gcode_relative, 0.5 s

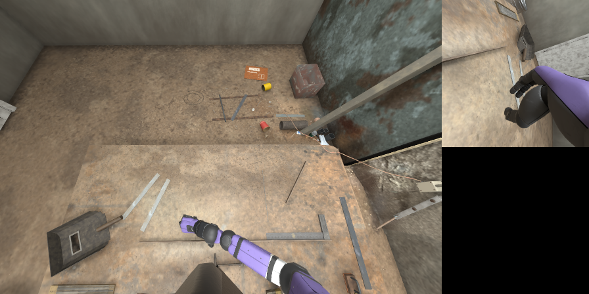R 314 133 167, 36 -21 -91, 56 83 3, 30, tips 15 25 122, 24 70 123, 6 70 122, -9 32 78, -19 32 71. Base. Camera 238 -41 1081, 24 -27 -93, -74 -67 0

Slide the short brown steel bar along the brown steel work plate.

M100 (base) -106.4 -96.3 -13.0
